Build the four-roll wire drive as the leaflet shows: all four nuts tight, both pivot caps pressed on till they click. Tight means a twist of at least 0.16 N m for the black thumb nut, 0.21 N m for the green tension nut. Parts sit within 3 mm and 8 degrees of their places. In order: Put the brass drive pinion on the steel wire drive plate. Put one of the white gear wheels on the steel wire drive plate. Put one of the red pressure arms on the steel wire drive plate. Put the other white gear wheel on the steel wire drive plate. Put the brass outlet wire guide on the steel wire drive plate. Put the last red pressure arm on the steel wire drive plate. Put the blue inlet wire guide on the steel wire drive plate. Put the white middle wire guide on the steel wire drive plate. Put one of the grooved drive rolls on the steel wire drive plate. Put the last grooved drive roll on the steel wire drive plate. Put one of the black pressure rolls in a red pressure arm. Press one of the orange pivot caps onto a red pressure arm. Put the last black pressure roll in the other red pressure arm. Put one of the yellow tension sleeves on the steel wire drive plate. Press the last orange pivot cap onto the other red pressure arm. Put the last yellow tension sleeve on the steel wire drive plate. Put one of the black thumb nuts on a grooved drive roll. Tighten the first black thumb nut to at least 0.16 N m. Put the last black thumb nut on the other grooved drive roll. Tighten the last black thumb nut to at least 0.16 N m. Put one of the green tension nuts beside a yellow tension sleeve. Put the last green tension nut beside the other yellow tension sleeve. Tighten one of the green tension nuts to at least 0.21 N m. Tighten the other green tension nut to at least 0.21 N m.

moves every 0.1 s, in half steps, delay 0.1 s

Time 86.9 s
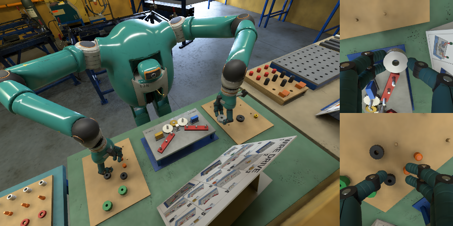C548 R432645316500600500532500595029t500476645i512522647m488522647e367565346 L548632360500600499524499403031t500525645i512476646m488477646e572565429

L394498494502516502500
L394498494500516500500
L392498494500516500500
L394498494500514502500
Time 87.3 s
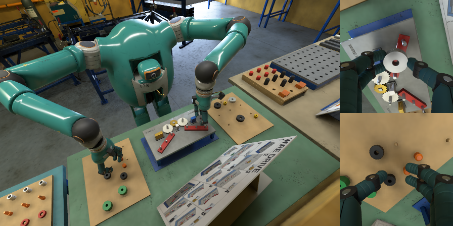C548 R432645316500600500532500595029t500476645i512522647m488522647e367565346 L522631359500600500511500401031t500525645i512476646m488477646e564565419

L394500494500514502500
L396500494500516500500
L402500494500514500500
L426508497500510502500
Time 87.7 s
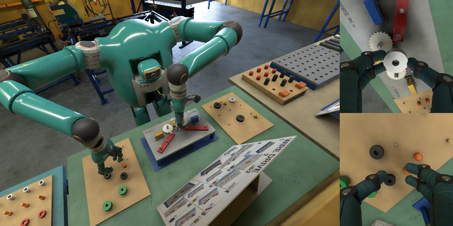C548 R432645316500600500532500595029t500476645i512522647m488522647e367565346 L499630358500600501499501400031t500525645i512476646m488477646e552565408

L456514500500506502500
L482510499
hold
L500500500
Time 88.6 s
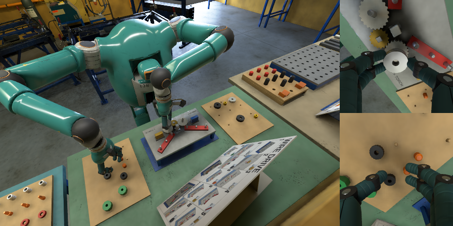C548 R432645316500600500532500595029t500476645i512522647m488522647e367565346 L488633357499600501494501400031t500525645i512476646m488477646e545567403

L500526500
L500526500
L498524500
L500514500
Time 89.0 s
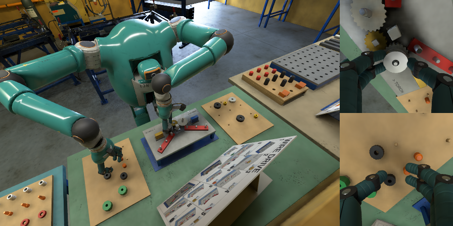C548 R432645316500600500532500595029t500476645i512522647m488522647e367565346 L488639357499600500493500400031t500525645i512476646m488477646e545570403

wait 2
Lt500492498i500506499m500506499
L500500500t500499500i500500501m500500501
Lt500501500i500498500m500498500
L500496500t500502500i500497500m500497500
L500476500t500503499i500496499m500497499
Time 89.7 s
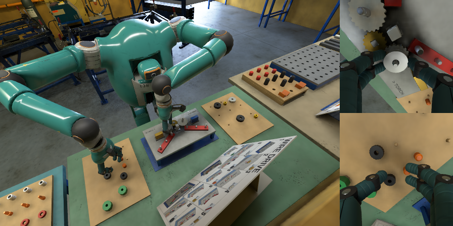C548 R432645316500600500532500595029t500476645i512522647m488522647e367565346 L488640357499600500493500400034t500526646i512475647m488476647e545570403

L506454504500498500500t500503500m500497500
L533452521500490500500i500498500m500497500e531462525
L562462540500482500500t500502500i500498500m500497500
L584480553500476500500
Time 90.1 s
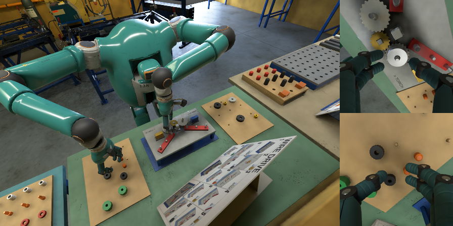C548 R432645316500600500532500595029t500476645i512522647m488522647e367565346 L491633358499600500496500400041t500530645i512471646m488472647e548565405

L592492558500472500500t500501500
L595500560502472500500
L595500560502472500500
L595500560502472500500
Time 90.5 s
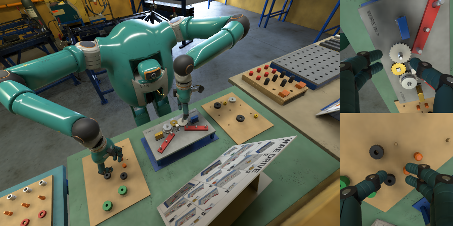C548 R432645316500600500532500595029t500476645i512522647m488522647e367565346 L510630371499600499516499401044t500531645i512470646m488470647e565562420

L594502558502472500500
L594506558500472500500
L595510560500472500500e540494598
L593518560502472498500e532494597
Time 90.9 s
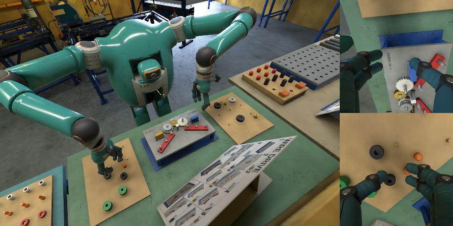C548 R432645316500600500532500595029t500476645i512522647m488522647e367565346 L530630384499600499537500407044t500531645i512470646m488470647e578562440

L592524558502472500500
L590530556502472500500
L590532556500472500500
L590534558500472498500
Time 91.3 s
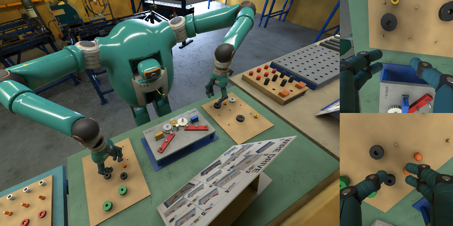C548 R432645316500600500532500595029t500476645i512522647m488522647e367565346 L550635397499600500555500417044t500531645i512470646m488470647e584562461

L590534558500472498500
L588534556500472500500
L584532553500474500500
L568524541500480500500
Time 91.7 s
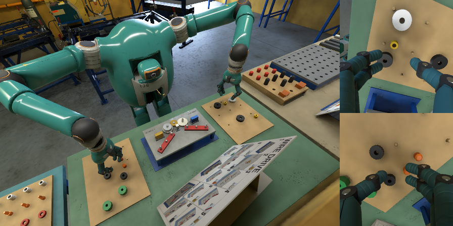C548 R432645316500600500532500595029t500476645i512522647m488522647e367565346 L569643409499600499572500430044t500531645i512470646m488470647e585563479

L547516530502486498500
L523508515502492498500
L506504504
hold
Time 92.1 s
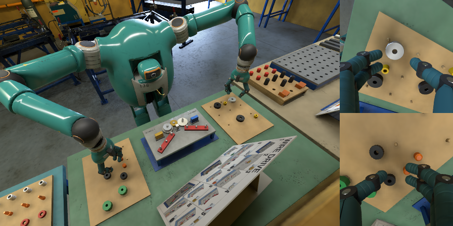C548 R432645316500600500532500595029t500476645i512522647m488522647e367565346 L580646416500600500579500439044t500531645i512470646m488470647e584563486

L500500500
L500502500t500503500i500497500m500497500
L498516500
L496532502m500498500
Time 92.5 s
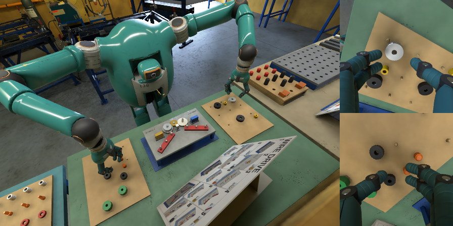C548 R432645316500600500532500595029t500476645i512522647m488522647e367565346 L580647416500600500579500439046t500532645i512469646m488469647e584564486

L496542502498500500500e504508490
L498542502e504508488
L500534500e504510490
L500518500
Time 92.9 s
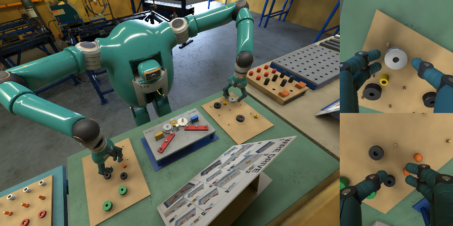C548 R432645316500600500532500595029t500476645i512522647m488522647e367566345 L580656417500600500579500439049t500534645i512467646m488468646e585566484

L500512500
hold
L500500500
hold
Lt500496500i500503500m500504500
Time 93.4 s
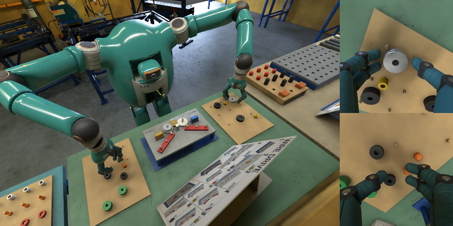C548 R432645316500600500532500595029t500476645i512522647m488522647e367565346 L580658417500600499579500439049t500534645i512467646m488468646e585566483

Lt500495500i500504500m500505500
hold
Lt500495500i500504500m500505500
Lt500495500i500504500m500505500
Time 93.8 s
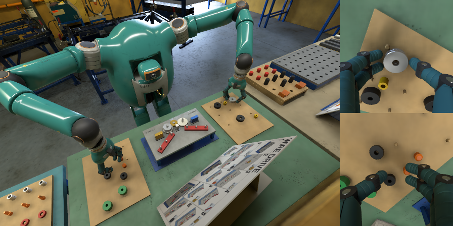C548 R432645316500600500532500595029t500476645i512522647m488522647e367565346 L580658417500600499579500439041t500529645i512471646m488472646e585566483

Lt500495500i500504500m500505500
Lt500501500i500504500m500505500
Lt500501500i500504501m500499500
Li500504501m500499500
Li500501500m500499500
Lt500494499i500504499m500506499
